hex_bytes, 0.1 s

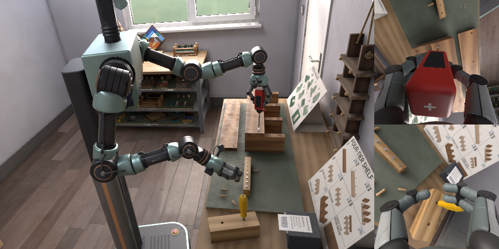R 116 784 879, 74 67 -8, 45 -57 -69, 22, tips 0 -20 129, 12 19 131, -12 19 131. L 293 675 1307, 3 100 -3, -86 5 51, 35, tips 0 25 144, 12 -27 147, -12 -27 147. Base. Camera 1784, -5 51 86, 100 10 0

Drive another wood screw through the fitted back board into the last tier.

800800800800800800D39800800800800800800800800800804800817800800800D73800800800800800800800800800800800800
